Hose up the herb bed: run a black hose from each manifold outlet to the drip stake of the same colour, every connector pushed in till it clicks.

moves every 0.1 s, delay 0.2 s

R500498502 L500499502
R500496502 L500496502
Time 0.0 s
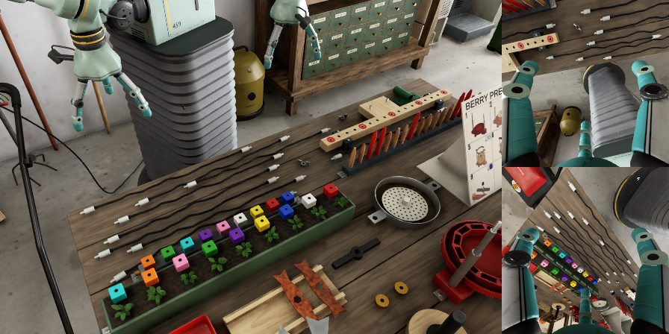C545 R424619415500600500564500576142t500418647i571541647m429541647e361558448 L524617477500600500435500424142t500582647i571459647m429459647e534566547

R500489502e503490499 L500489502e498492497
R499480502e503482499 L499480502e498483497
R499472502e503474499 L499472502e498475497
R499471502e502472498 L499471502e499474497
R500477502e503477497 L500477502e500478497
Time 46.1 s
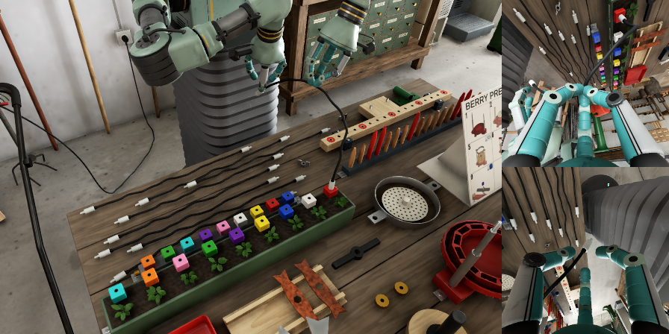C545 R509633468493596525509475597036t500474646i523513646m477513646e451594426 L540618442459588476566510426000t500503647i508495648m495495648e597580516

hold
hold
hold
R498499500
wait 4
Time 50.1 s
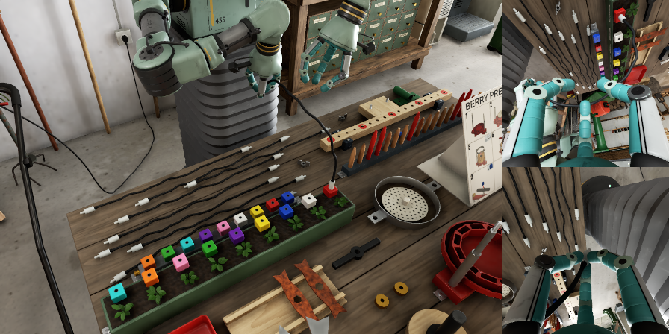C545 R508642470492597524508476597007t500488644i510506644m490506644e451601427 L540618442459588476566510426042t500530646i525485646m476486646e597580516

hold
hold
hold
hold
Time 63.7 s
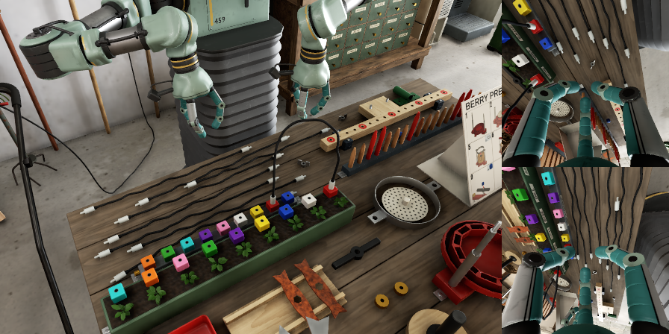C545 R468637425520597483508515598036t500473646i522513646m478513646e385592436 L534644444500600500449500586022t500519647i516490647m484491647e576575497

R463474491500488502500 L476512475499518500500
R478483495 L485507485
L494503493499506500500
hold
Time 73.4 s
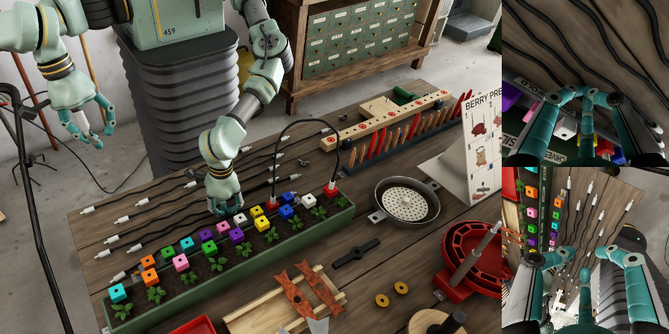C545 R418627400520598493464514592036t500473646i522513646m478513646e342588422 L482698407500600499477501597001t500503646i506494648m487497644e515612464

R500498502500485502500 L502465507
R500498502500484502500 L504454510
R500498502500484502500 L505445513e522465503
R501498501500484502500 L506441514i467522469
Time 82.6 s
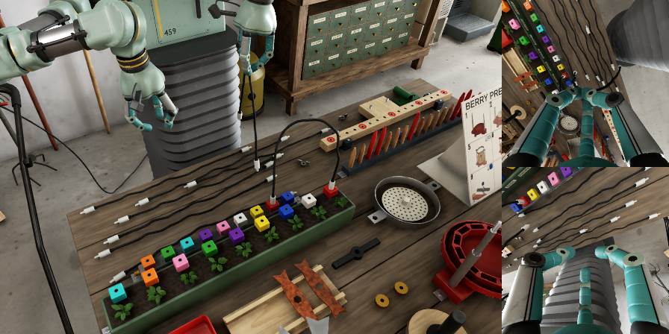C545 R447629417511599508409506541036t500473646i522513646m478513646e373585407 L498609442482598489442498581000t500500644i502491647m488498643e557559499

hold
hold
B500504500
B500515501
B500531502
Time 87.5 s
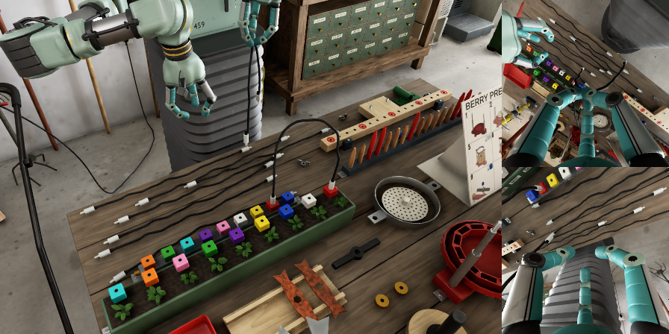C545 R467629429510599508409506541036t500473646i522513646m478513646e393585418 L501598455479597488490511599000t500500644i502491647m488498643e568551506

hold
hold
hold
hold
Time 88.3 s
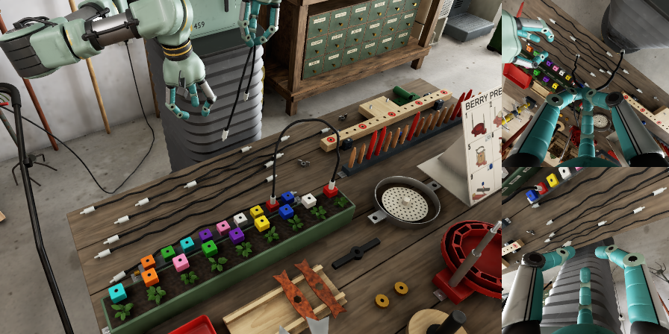C545 R467629429510599508409506541036t500473646i522513646m478513646e393585418 L501598455479597488490511599000t500500644i502491647m488498643e568551506

hold
hold
hold
hold
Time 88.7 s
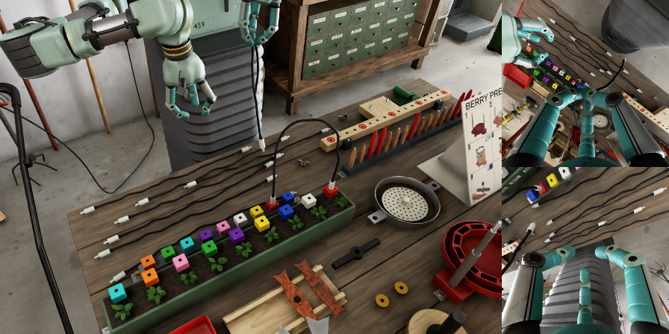C545 R467629429510599508409506541036t500473646i522513646m478513646e393585418 L501598455479597488490511599000t500500644i502491647m488498643e568551506

hold
hold
hold
hold
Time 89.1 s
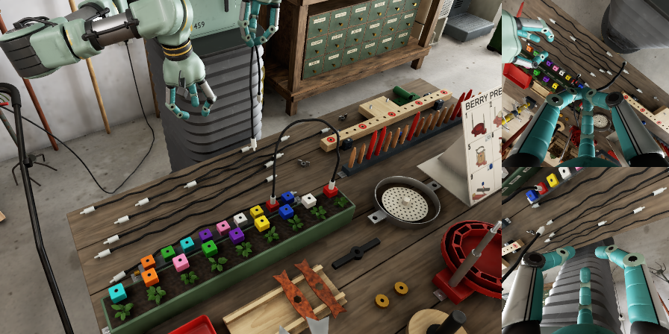C545 R467629429510599508409506541036t500473646i522513646m478513646e393585418 L501598455479597488490511599000t500500644i502491647m488498643e568551506

hold
hold
hold
hold
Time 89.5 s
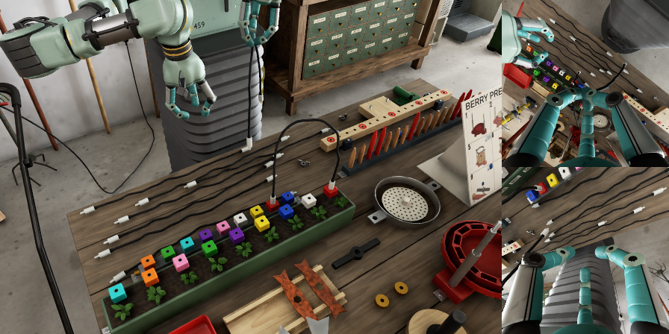C545 R467629429510599508409506541036t500473646i522513646m478513646e393585418 L501598455479597488490511599000t500500644i502491647m488498643e568551506

hold
hold
hold
hold
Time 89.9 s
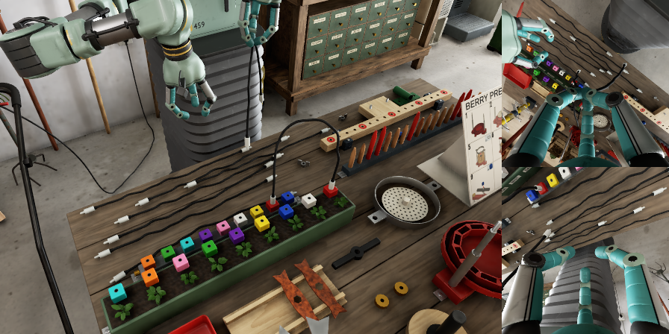C545 R467629429510599508409506541036t500473646i522513646m478513646e393585418 L501598455479597488490511599000t500500644i502491647m488498643e568551506

hold
hold
hold
hold
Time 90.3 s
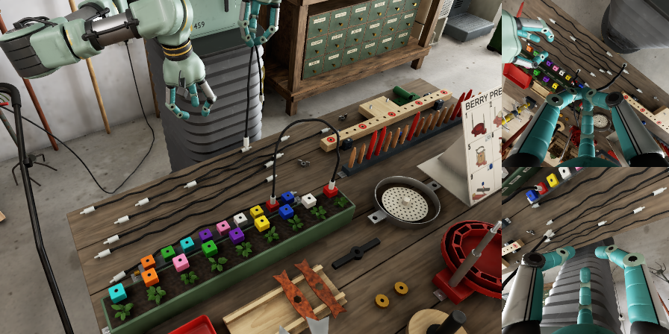C545 R467629429510599508409506541036t500473646i522513646m478513646e393585418 L501598455479597488490511599000t500500644i502491647m488498643e568551506

hold
R508503502500497498500
R516507502501494496500
R530515503503488492500
R540520503504484489500
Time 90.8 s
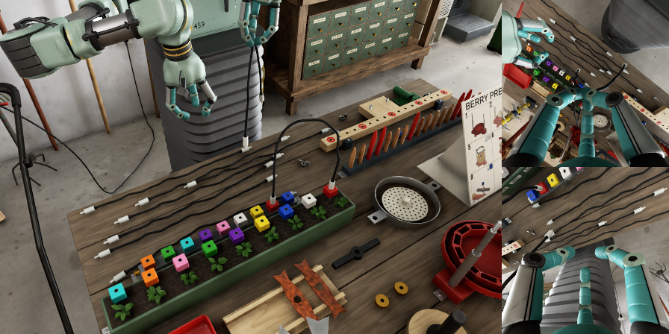C545 R469630429512599508408507539036t500473646i522513646m478513646e394586418 L501598455479597488490511599000t500500644i502491647m488498643e568551506

R547524503505481487500
R549525503505480486500
R547526505505482487500
R542527507504485489500 L500499502
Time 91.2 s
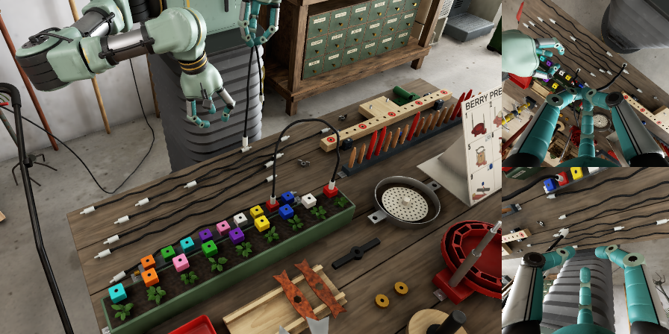C545 R482637430521596516404517522036t500473646i522513646m478513646e401593416 L501598455479597488490511599000t500500644i502491647m488498643e568551506

R532526509502490492500
R521522509501494495500
R510514507
hold
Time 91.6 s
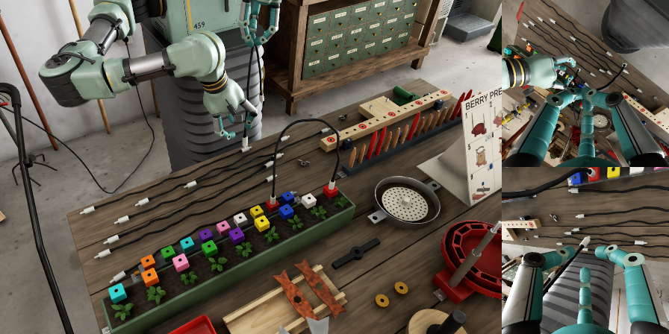C545 R493644432527593523404526510036t500473646i522513646m478513646e407600415 L501598455479597488490511599000t500500644i502491647m488498643e568551506

R501502503500500500500
hold
R500499501
hold
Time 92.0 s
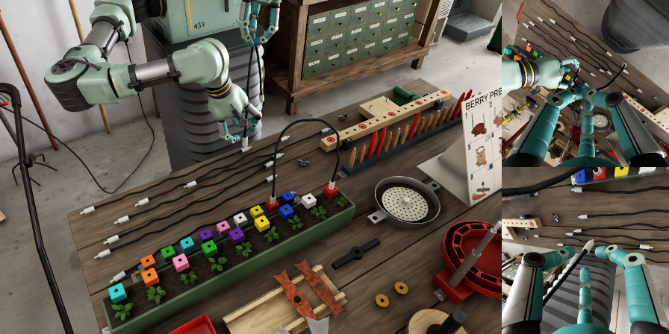C545 R495647433528593524404527509036t500473646i522513646m478513646e409603416 L501598455479597487490511599000t500500644i502491647m488498643e568551506

R501501502
R502506503500500501500
R503514506
R505521508501500502500
R506523508
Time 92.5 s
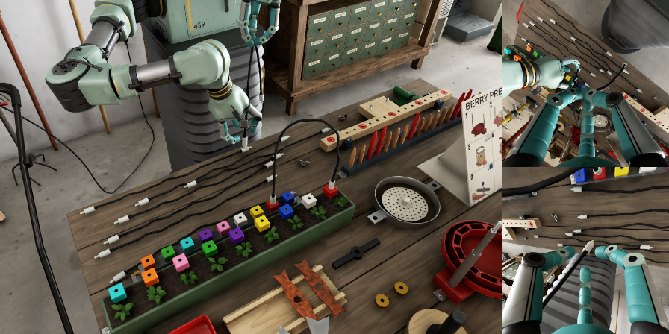C545 R495649433527593524404526509036t500473646i522513646m478513646e410604416 L501598455479597488490511599000t500500644i502491647m488498643e568552506

R506519507
R504513505
hold
hold
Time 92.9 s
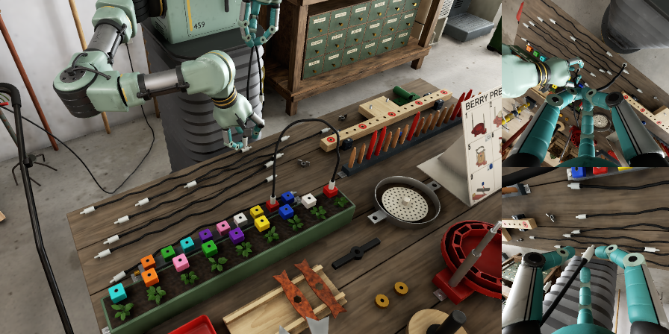C545 R497656435526593525404525509036t500473646i522513646m478513646e412608416 L501598455479597488490511599000t500500644i502491647m488498643e568552506

hold
R500499502t500508500i493496500m507496500
Rt500511500i490495500m510495500
Rt500504500i498499500m502499500
Rt500508497i489494495m511494495
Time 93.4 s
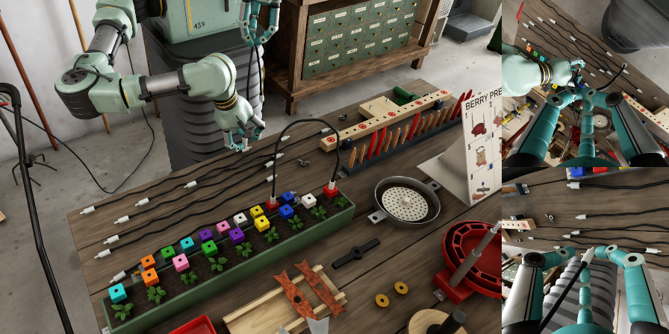C545 R497656435526593525404525509029t500478646i520511646m480511647e412608416 L501598455479597487490511599000t500500644i502491647m488498643e568551506

Rt500503500i497498500m503498500
Rt500508497i490494495m510494495
Rt500517491i480488486m520488486
Rt500525483i470483474m530482474
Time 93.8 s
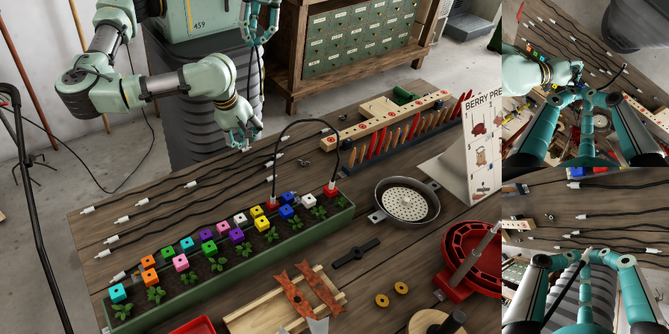C545 R497656435526593525404525509013t500485645i512507645m488507645e412608416 L501598455479597488490511599000t500500644i502491647m488498643e568551506

Rt500525483m529483475
hold
Ri472483475
hold
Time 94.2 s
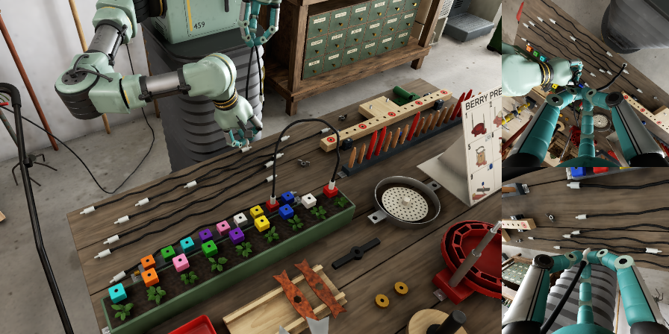C545 R497656435526593525404525509007t500487644i510506643m491506643e412608416 L501598455479597488490511599000t500500644i502491647m488498643e568552506

Rm528482476
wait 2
R499498494500503501500 L503502496500499501500
R499496485500507502500 L507505491499497503500
R498494471500514503500 L512511481499494506500
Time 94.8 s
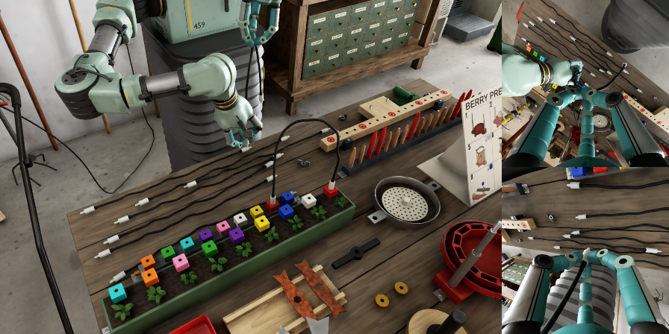C545 R497656435526593525404525509007t500487644i510506643m491506643e412608416 L501598455479597487490511599000t500500644i502491647m488498643e568552506

R498493460500519504500 L516515474498492508500
R498491453500523505500 L519518469498490509500
R498490450500524505500 L521519467498490510500
R497490449499524505500 L521520467498489510500
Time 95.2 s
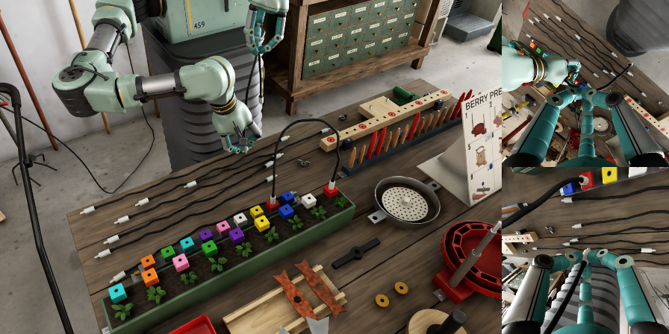C545 R497655424526594520406521526007t500487644i510506643m491506643e411606416 L505602448473595485482511598000t500500644i502491647m488498643e571558505

R498491450499524505500 L521520468498489510500
R505491451499521505500 L522519473499488509500
R513493454499517504500 L525518479501487509500
R526495459i471484475m527481476 L528517488503485508500
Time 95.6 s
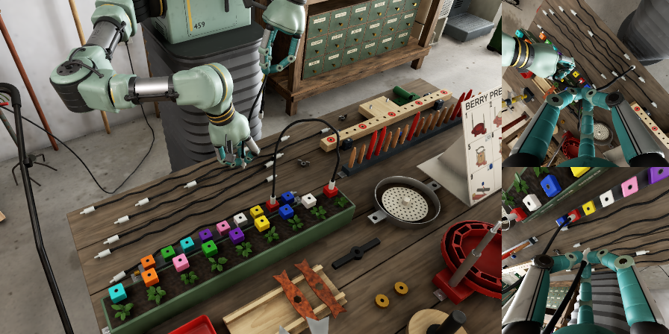C545 R496653408526596514414516549007t500487644i510506643m491506643e412602415 L511609437465591480470510595000t500500644i502491647m488498643e575567504

R537497463499505501500 L531516496505483507500
R545498469 L532516502506482506500
R549499475 L533515505507481506500
R551501489 L533515506507481506500
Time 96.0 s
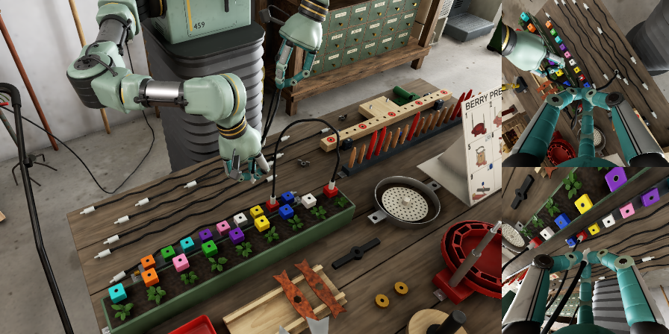C545 R504652396525596511419514557007t500487644i510506643m491506643e421600415 L519613434461589477456504590000t500500644i502491647m488498643e578572506

R552504502 L531514505507482506500
R553505514 L527512504506484505500
R553506520 L521510504505487504500
R549509522500501500500 L513506503
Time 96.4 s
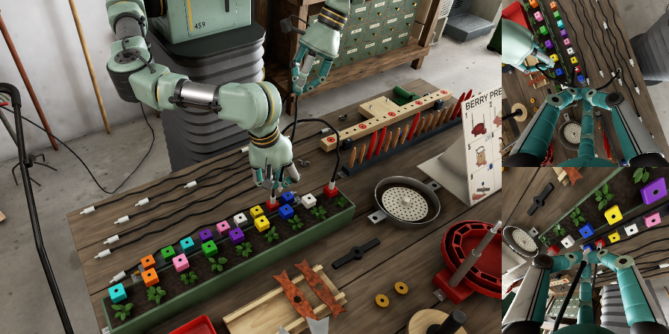C545 R520653392524596511419514557007t500487644i510506643m491506643e440598418 L529618435460589476439494579000t500500644i502491647m488498643e583576511

R542513520 L507503502
R528518515
R515521509
R504521505
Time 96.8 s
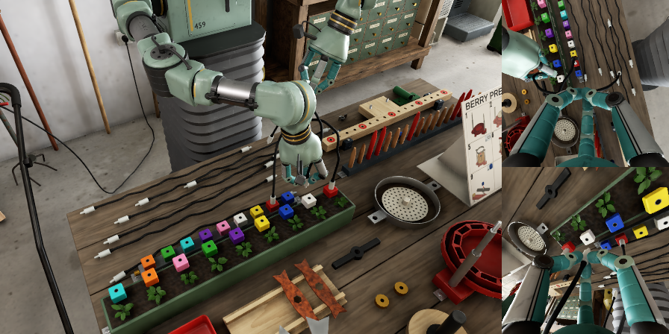C545 R537657399524596511419514557007t500487644i510506643m491506643e459600425 L534621436460588476432489573000t500500644i502491647m488498643e586579514

R500518502
R498511501
R498506501
hold
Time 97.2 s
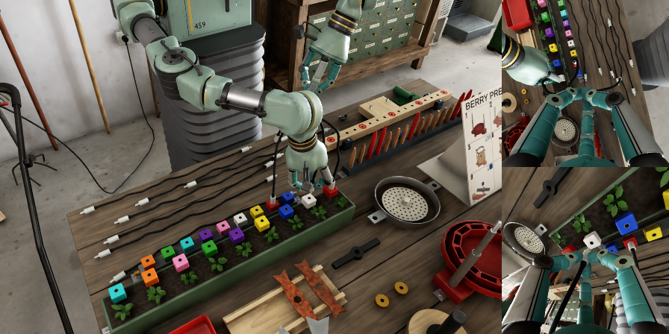C545 R538663399524596511419514557007t500487644i510506643m491506643e461603427 L534621435460588476432489573000t500500644i502491647m488498643e586579514

hold
hold
R498498502
hold
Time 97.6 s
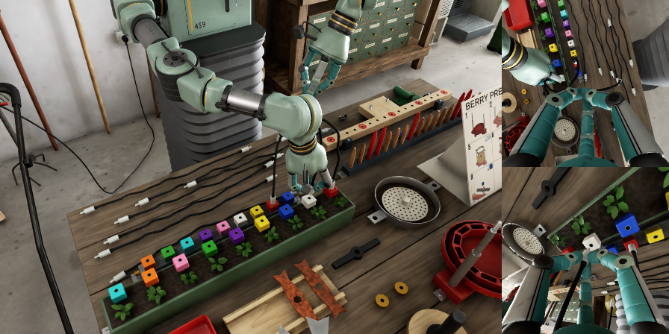C545 R538664399524596511419514557007t500487644i510506643m491506643e461604427 L534621435460588476432489573000t500500644i502491647m488498643e586579514

hold
Ri471483474m526481476
hold
L498498501
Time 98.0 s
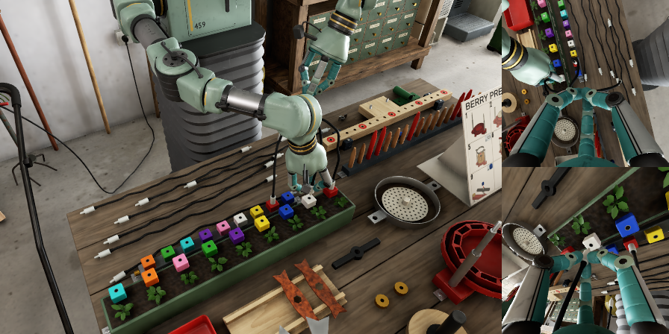C545 R538664399524596511419514557007t500487644i510506643m490506643e461604427 L534621435460588476432489573000t500500644i502491647m488498643e586579514

R497498502 L497498500
R496498502
hold
L498499501500499501500
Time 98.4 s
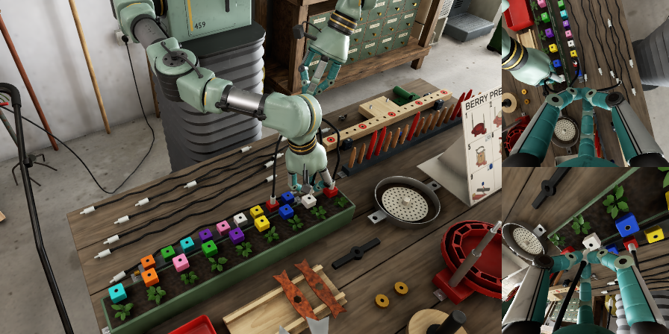C545 R538664399524596511419514557007t500487644i510506643m490506643e461604427 L534621435460588476432489573000t500500644i502491647m488498643e586579514

hold
hold
L499499501500500500500
hold
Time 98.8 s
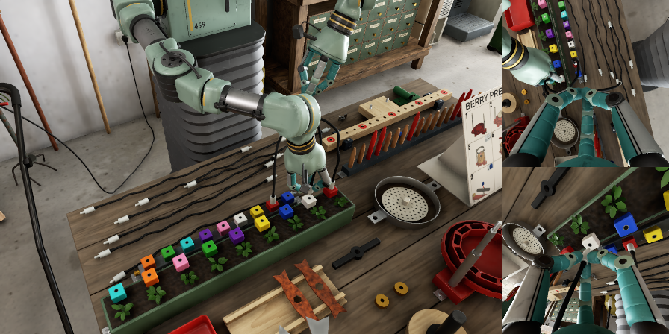C545 R537664399524596511419514557007t500487644i510506643m490506643e460604426 L534621435459588475432489572000t500500644i502491647m488498643e586579514

R499500502499500500500
R499502503
R499505503
R499508503499499500500
R498509502
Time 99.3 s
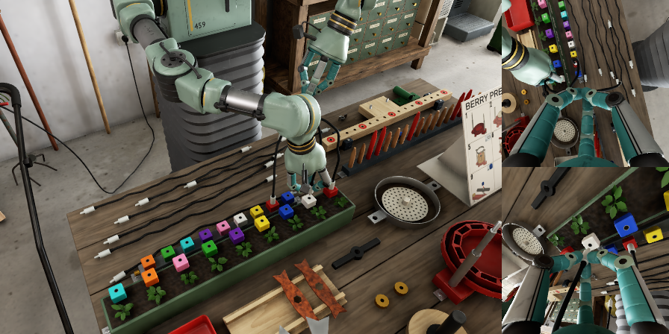C545 R538664399524596510419514557007t500487644i510506643m490506643e460604426 L534621435460588475432489572000t500500644i502491647m488498643e586579514

R498509502
R498508501
R498506501
R498504502
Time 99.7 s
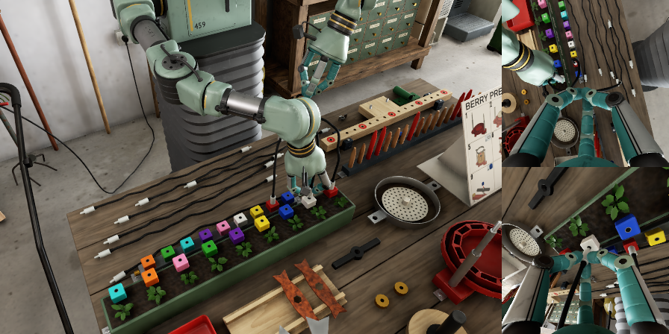C545 R538668400524597510419515556007t500487644i510506643m490506643e460606427 L534621435460588475432489572000t500500644i502491647m488498643e586579514

hold
hold
hold
hold
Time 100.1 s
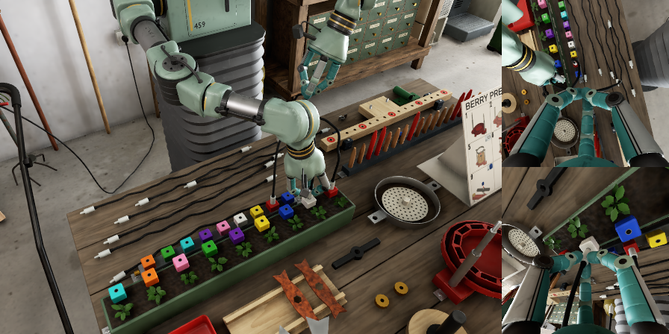C545 R538668400524597510419515556007t500487644i509506643m490506643e460607427 L533621435460588475432489572000t500500644i502491647m488498643e586579514

hold
Rm526480477
hold
L499501501
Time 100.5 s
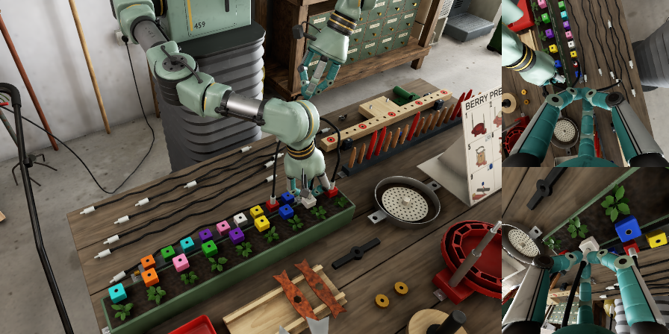C545 R538668400524597510419515556007t500487644i509506643m490506643e460607427 L533621435460588475432489572000t500500644i502491647m488498643e586579514

L499505501
R499504502 L499508501
R499506502 L499508501
R499508502 L499505501
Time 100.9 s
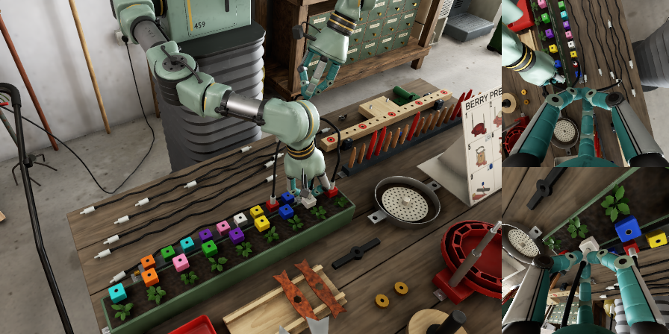C545 R538668400524597510419515556007t500487644i509506643m490505643e460607427 L533622435460588475432489572000t500500644i502491647m488498643e586580514

R498511502
R498512503
R498515504
R498516504
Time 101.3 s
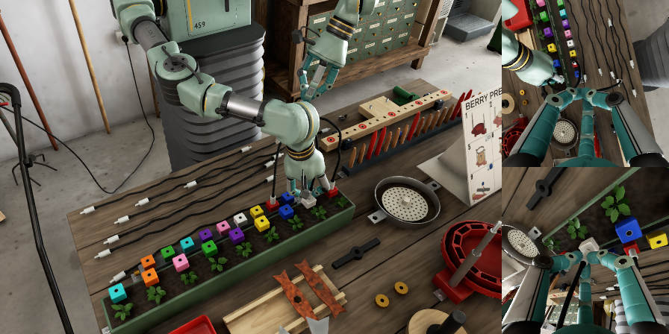C545 R538669399524596510419515556007t500487644i509506643m490505643e461607427 L533623435460588475432489572000t500500644i502491647m488498643e586581514

R498517504i473484476m529485475
R499514503
hold
hold
